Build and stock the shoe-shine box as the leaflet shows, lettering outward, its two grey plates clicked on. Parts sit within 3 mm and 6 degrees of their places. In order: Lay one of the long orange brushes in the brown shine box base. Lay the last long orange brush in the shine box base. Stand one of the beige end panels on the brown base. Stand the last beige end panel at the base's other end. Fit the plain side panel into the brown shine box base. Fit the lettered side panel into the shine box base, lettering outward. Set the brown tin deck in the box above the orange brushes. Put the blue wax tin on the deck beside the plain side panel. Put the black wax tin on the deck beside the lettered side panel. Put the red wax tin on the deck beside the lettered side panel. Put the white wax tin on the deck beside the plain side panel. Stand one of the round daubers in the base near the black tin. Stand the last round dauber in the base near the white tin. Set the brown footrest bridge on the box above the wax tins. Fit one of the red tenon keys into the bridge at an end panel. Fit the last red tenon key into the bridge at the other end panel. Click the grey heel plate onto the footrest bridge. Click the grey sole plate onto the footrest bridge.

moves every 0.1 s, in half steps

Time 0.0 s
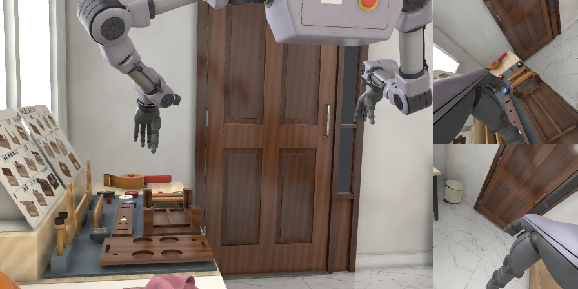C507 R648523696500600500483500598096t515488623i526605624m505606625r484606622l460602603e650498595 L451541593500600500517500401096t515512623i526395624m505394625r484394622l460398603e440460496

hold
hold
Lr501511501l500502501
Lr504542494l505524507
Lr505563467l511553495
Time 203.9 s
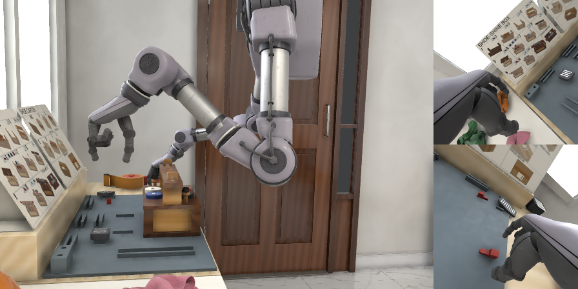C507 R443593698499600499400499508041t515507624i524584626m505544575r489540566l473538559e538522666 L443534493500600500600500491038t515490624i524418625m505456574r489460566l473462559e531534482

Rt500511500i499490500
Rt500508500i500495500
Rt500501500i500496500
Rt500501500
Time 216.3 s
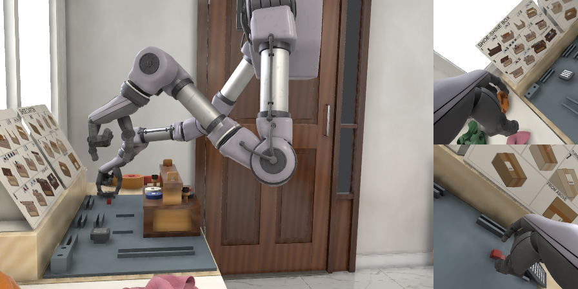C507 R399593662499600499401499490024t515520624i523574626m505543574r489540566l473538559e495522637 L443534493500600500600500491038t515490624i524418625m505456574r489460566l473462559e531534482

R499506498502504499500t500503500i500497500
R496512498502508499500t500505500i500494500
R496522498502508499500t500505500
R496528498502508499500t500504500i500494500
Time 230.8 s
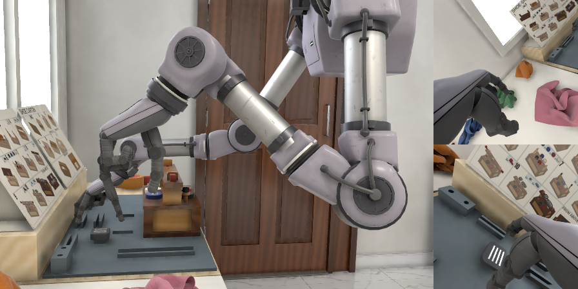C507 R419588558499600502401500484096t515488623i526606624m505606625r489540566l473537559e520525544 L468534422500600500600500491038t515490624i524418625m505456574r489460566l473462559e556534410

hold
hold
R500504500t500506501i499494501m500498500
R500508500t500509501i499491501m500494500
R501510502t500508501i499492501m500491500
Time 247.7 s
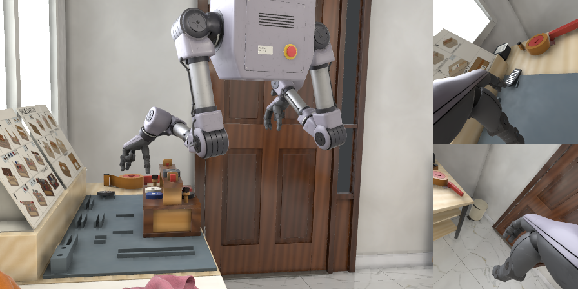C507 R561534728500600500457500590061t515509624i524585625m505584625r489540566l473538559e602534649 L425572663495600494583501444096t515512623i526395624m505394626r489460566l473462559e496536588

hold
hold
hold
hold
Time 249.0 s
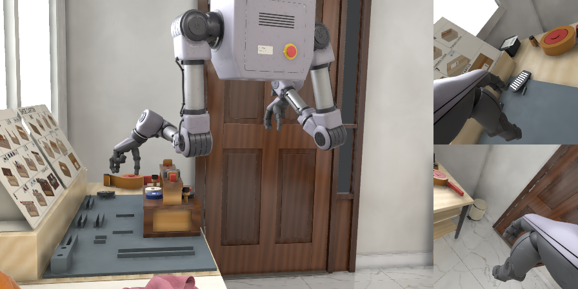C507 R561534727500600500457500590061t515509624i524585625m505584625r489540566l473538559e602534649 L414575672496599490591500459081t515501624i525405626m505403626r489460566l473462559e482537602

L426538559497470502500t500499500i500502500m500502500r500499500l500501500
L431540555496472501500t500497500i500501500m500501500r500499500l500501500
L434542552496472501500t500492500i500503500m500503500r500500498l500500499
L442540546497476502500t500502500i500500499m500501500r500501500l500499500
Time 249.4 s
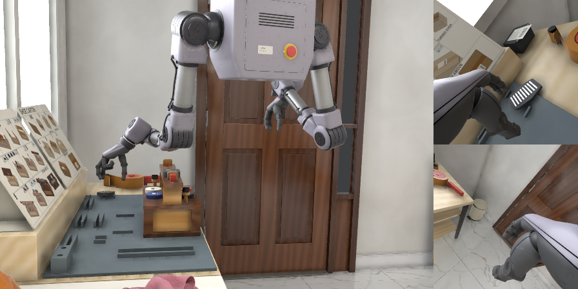C507 R561534727500600500457500590061t515509624i524585625m505584625r489540566l473538559e602534649 L396585685498599486599499483074t515495625i525407626m505406626r489459565l473463559e467532620

L455538536497482502500
L472530522498488501500l500500501
L486520511500494500500
L495512504
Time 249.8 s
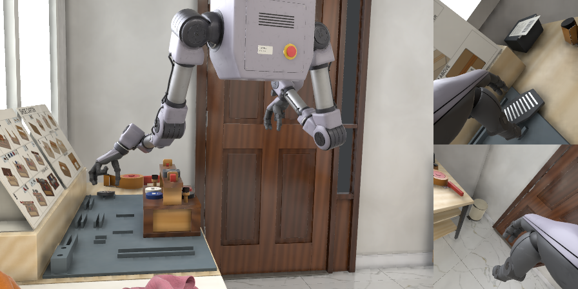C507 R560534727500600500457500590061t515509624i524585625m505584625r489540566l473538559e602534649 L389590691499599484600500493077t515499625i525407625m505407626r489460566l473462559e460527631

L500504500
hold
hold
hold
hold
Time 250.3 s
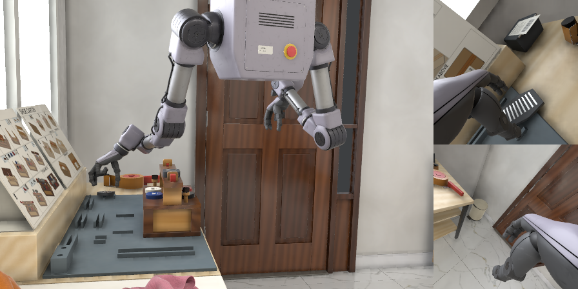C507 R560534727500600500457500590061t515509624i524585625m505584625r489540566l473538559e602534649 L389591691499599484600500493077t515499625i525407625m505407626r489460566l473462560e460527631

hold
L499506498499500498500t500498500i500505501m500503500
L498514497498498497500t500497500i499507501m500505500
L498522497499498496500t500497500i499506500
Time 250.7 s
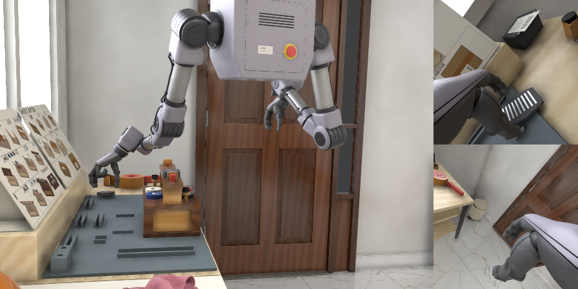C507 R560534727500600500457500590061t515509624i524585625m505584625r489540566l473538559e602534649 L389593691500599483600499494072t515497625i524411626m505409626r489460566l473462560e459526632

L499526498t500497500m500505500
L499526498t500497500i500503500m500505500
L500520500t500497500i500505500m500505500
L500514500t500497500m500505500
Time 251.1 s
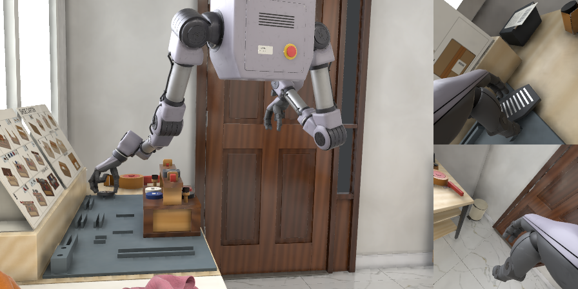C507 R560534727500600500457500590061t515509624i524585625m505584625r489540566l473538559e602534649 L389599690502599483600497494062t515494625i524417626m505416626r489460566l473462560e458525633

L500510500t500497500i500504500m500505500
Lt500497500i500505500m500505500
Lt500501500i500505500m500505500
Li500500499m500506500
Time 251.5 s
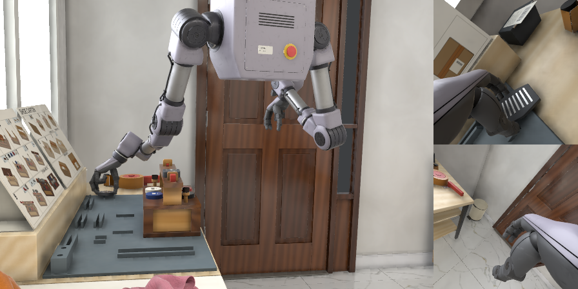C507 R560534727500600500457500590061t515509624i524585625m505584625r489540566l473538559e602534649 L389599690502599483600497494056t515493625i523422626m505423626r489460566l473462560e457525634

Li500499500m500506500
Lm500506500
Lt501493500i500504500m500503499
Lt502468495i499516497m500513495r500499498l500500498
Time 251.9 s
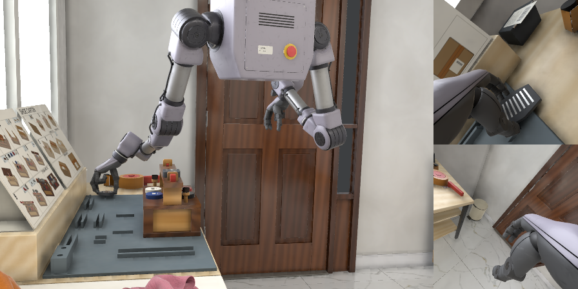C507 R560534727500600500457500590061t515509624i524585625m505584625r489540566l473538559e602534649 L389599690502599483600497494053t515493625i523423625m505427626r489460566l473462560e457525634

Lt505446483i498527493m500523489r500500497
L499498498t507437473i498529491m500528486r500500497l500500497
L497490500r500500497
L502482496499502498500t509441471i498529490m500529487r500500497l500500498
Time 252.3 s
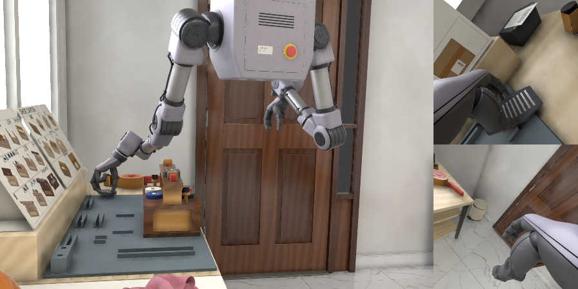C507 R560534727500600500457500590061t515509624i524585625m505584625r489540566l473538559e602534649 L389598691502599484600497494040t512484624i523429624m505430624r489460562l473462556e458525634

L507458492500516500500r500500497l500500498
L510438484500530500500t510442470r500499497l500500498
L519428479502544499500
L522428480504552499500r500499498l500499498
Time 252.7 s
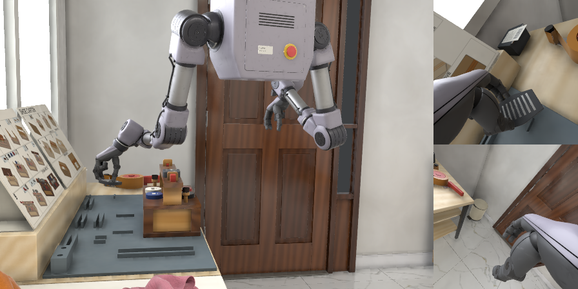C507 R560534727500600500457500590061t515509624i524585625m505584625r489540566l473538559e602534649 L392585687498599484595497469038t508485624i522432624m505432624r488459558l473462554e462531622

L523434477504556499500
L521436475503558498500r500499498l500499498
L521440478502558496500
L521442478502558496500
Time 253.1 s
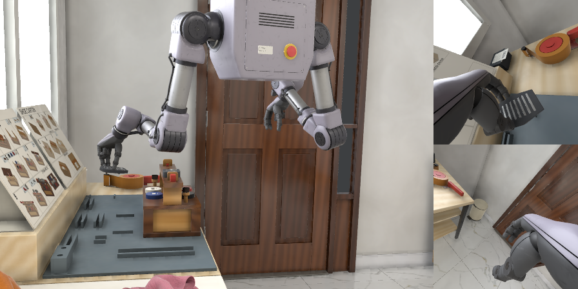C507 R560534727500600499457500590061t515509624i524585625m505584625r489540566l473538559e602534649 L397572682494599488573497432038t507485624i522433624m505432624r488458556l473461552e463535606

L521446478502556496500m500528486r500499499l500499499
L523444477503558495500
L521446478503558495500
L520446477502558496500
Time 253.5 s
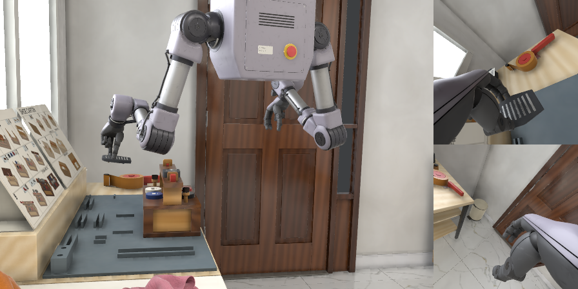C507 R560534727500600499457500590061t515509624i524585625m505584625r489540566l473538559e602534649 L402560677492599493537497407038t507485624i522433624m505432624r488457555l472460551e454534592

L520450477501556494500
L521450478499556493500
L521450478499556493500
L518452478501556494500
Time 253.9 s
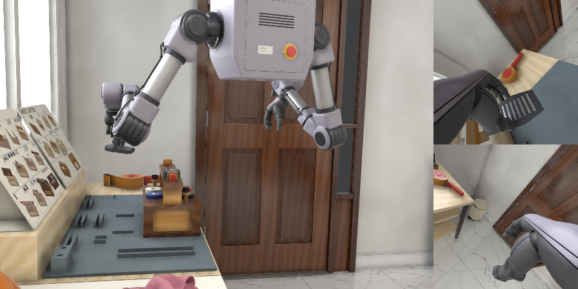C507 R561534727500600500457500590061t515509624i524585625m505584625r489540566l473538559e602534649 L407549672492600497494496400038t507485624i522433624m505432624r488457555l472460551e438525579

L517458479499550496500
L513464484498542494500
L510474490499530496500
L502482493500518497500
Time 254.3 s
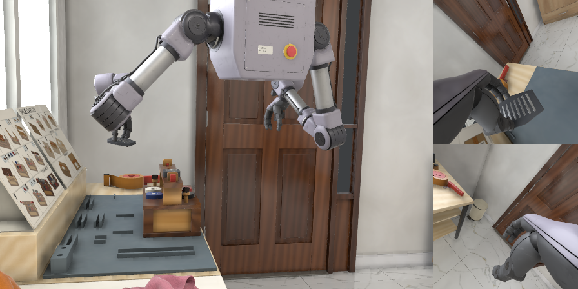C507 R560534727500600500457500590061t515509624i524585625m505584625r489540566l473538559e602534649 L410543669493600498467496406038t507485624i522433624m505432624r488457555l472460551e424514572

hold
L500498500
hold
hold
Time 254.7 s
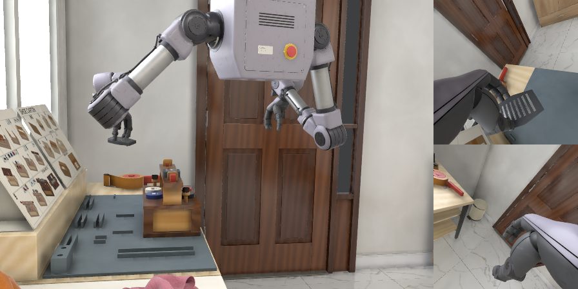C507 R561534727500600500457500590061t515509624i524585625m505584625r489540566l473538559e602534649 L410542669494600498465496406038t507485624i522433624m505432624r488457555l472460551e422512571

L497510500497500500500
L498526501494500499500
L500550503492500499500
L500570503489500499500
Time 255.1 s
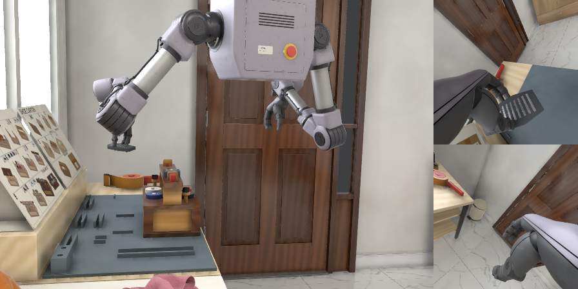C507 R561534727500600500457500590061t515509624i524585625m505584625r489540566l473538559e602534649 L410550669495600493465492407038t507485624i522433624m505432624r488457555l472460551e427517575

L501592504484500500500
L501604504484500500500
L502606503488500502500
L500604500491500502500
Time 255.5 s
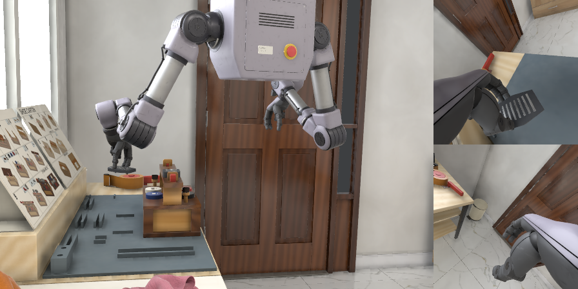C507 R561534727500600500457500590061t515509624i524585625m505584625r489540566l473538559e601534649 L410573669495599484465483408038t507485624i522433624m505432624r488457555l472460551e441528586

L500598500
L500586500
L500572500
L500562500
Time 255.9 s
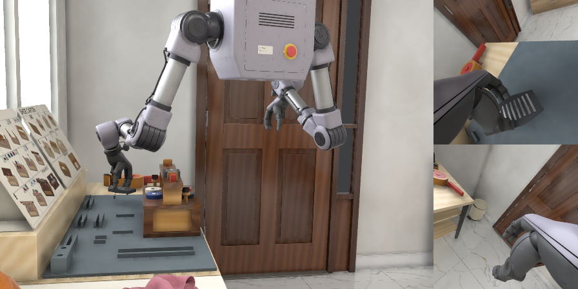C507 R561534727500600500457500590061t515509624i524585625m505584625r489540566l473538559e602534649 L410590669495598482465482408038t507485624i522433624m505432624r488457555l472460551e448531591

L498546501
L498536501
L500524500
L500512500
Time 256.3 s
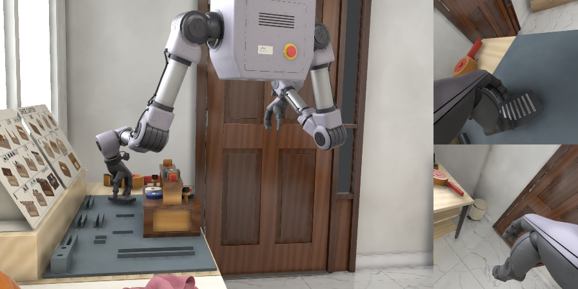C507 R561534727500600500457500590061t515509624i524585625m505584625r489540566l473538559e602534649 L410598669495598483465482408038t507485624i522433624m505432624r488457555l472460551e450532593

L500504500
hold
L500502500
hold
L499504498t514441472m500527487l500499500
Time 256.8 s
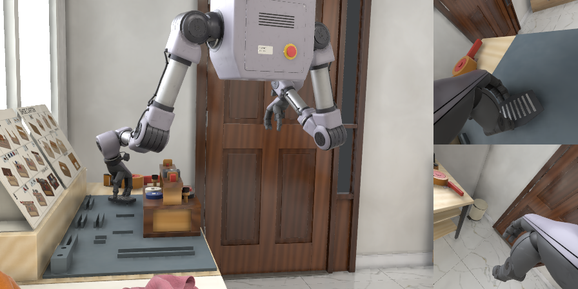C507 R560534727500600500457500590061t515509624i524585625m505584625r489540566l473538559e602534649 L410599669494598483465482408038t507486624i522433624m505432624r488457555l472460551e450532594

Lt511453483i499514496m500516493r500501503l500500501
Lt508485499i501492502m500493501r500503506l500501504
Lt508510501i502477502m500477502r500502506l501502508
Lt508515500i502475500m500475501r500501506
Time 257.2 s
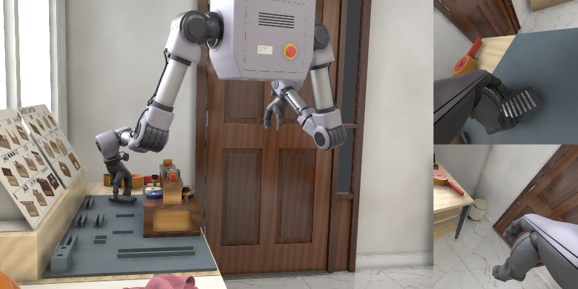C507 R560534727500600500457500590061t515509624i524585625m505584625r489540566l473538559e602534649 L410599669494598482465481408054t513487625i524418626m505418626r489460561l473462557e450532594

L504504502t505520499i502482499m500481500r500500506l500501504
Lt501509499i501494499m500494499r500500504
Lt499501500i500500499
Li500501500m500502500
Li500501500
